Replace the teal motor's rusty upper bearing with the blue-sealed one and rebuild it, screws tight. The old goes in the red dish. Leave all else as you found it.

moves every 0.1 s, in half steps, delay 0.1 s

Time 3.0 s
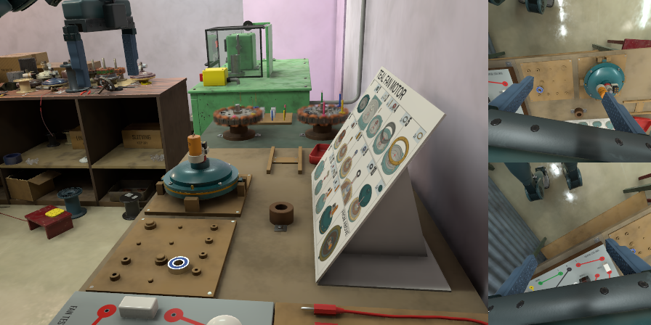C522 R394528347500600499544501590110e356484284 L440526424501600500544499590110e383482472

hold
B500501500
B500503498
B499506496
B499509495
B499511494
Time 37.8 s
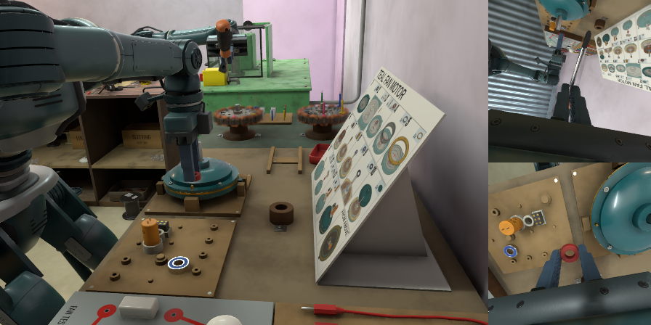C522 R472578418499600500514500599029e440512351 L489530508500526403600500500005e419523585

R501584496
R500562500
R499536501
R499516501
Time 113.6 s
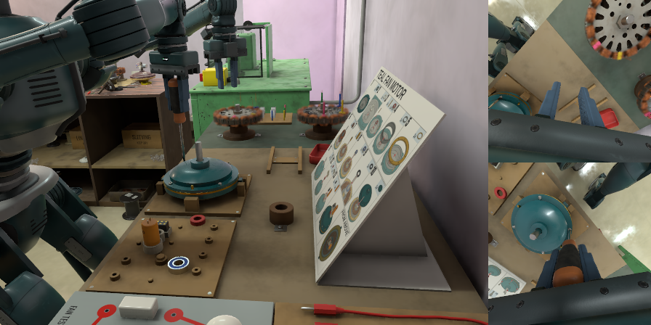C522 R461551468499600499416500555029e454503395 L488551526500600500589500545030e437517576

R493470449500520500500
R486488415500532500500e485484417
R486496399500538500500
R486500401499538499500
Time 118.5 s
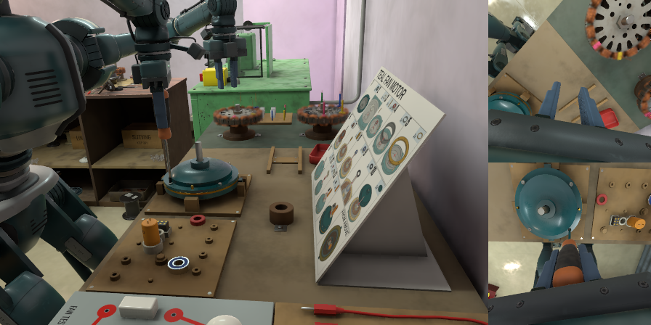C522 R457553442500600499531499405029e436475375 L488551526500600500589500545030e437517576

R499504499501386501500
R499504499501384501500
R500504500501386501500e518534484
R501504499501386501500
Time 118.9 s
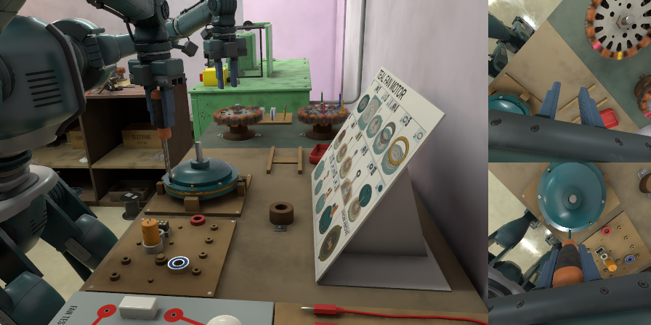C522 R457553442500600499595500468029e440483372 L488551526500600500589500545030e437516576

R500504500501386501500
R500504500501384501500
R500502500501384501500e512532490
R500502500501386501500
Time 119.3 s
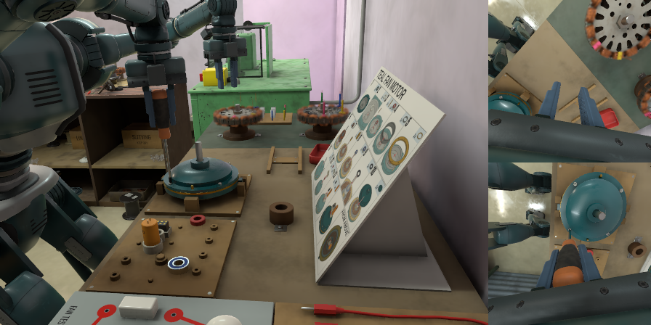C522 R457553442499600499587501549029e443489370 L488551526500600500589500545030e437516576

R500502500501386501500
R500502500501384501500e510530493
R500502500501386501500
R500502500503386500500
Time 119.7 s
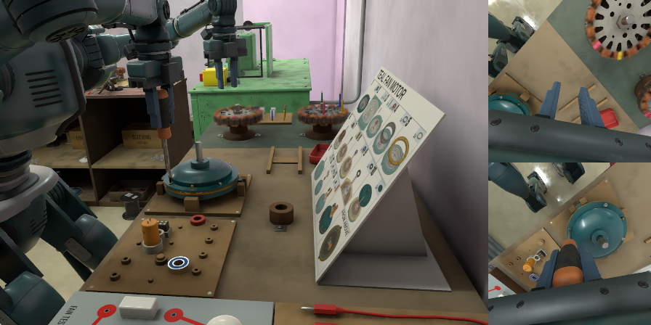C522 R457553442499600498532502595029e446495369 L488551526500600500589500545030e437517576

R500502500501386501500e508526494
R500502500501384501500
R500502500501384501500
R500502500501386501500
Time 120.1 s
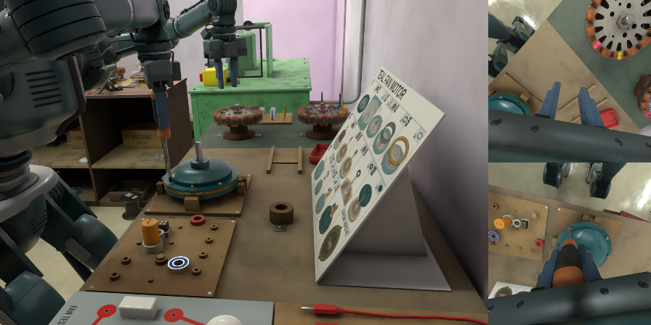C522 R457553442499600499442501582029e447501368 L488551526500600500589500545030e437516576

R500500500501396501500e504518498
R500496500500442500500
R500490500501498499500
R500490500500556500500
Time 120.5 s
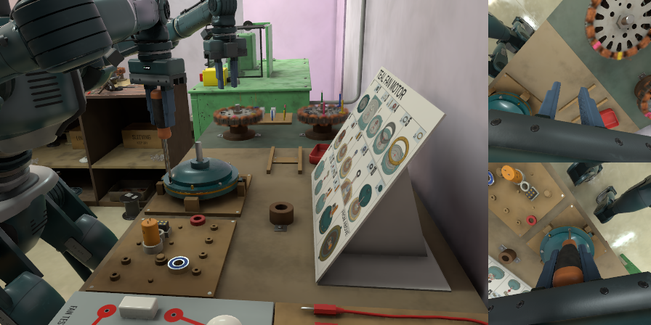C522 R457553442500600499419501559029e448503368 L488551526500600500589500545030e437517576

R500496500500594500500
R500500500500610500500e493476499
R500500500500612500500
R500500500500612500500
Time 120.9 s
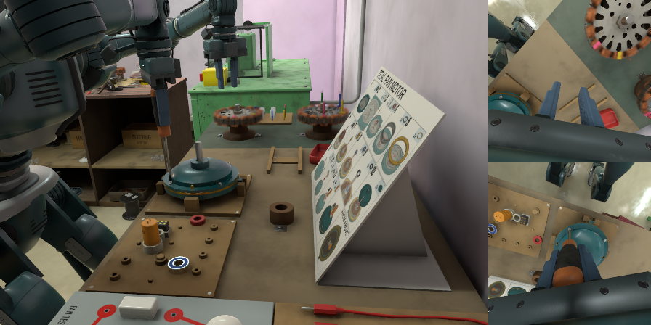C522 R457552442499600499492501600029e446498368 L488551526500600500589500545030e437516576

R500500500500612500500e490472502
R500500500500614500500
R500500500500614500500
R500500500500612500500e487470505
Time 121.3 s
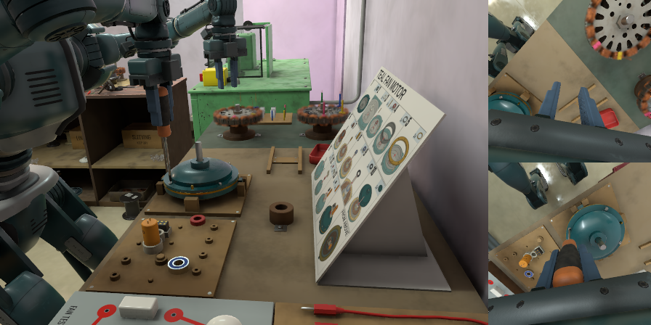C522 R457552442499600499569501573029e445493369 L488551526500600500589500545030e437516576

R499498501500612500500
R500498500500614500500
R500500500500614500500
R500500500499612499500e483464509
